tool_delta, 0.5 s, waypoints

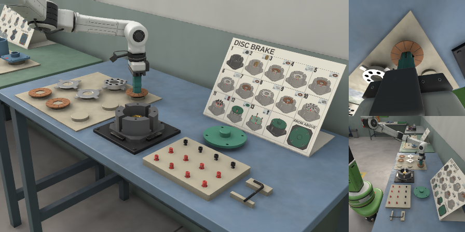R -130 606 1490, 0 100 0, 29 0 -96, 3. Base. Camera 641, 1 43 90, 100 -3 0

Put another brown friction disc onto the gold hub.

R486568432500500500505 B500500500
